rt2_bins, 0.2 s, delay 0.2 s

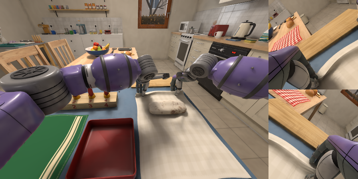R 663 -262 16, 1 -1 -100, 100 2 1, 29, tips 15 23 125, 21 68 126, 4 68 125, -13 68 121. L 654 -76 16, 2 0 -100, -100 -1 -2, 0, tips 13 -37 125, 17 -50 125, 5 -49 125, -12 -47 122. Base. Camera 235 -4 334, 82 -4 -57, -5 -100 0

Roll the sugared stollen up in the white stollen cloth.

0 125 128 128 128 128 128 255 129 137 124 128 123 126 128 125 127 128 127 128 128 128 128 128 128 128 255 128 128 128 128 128 128 128 128 128 128 128 128 128 128 128
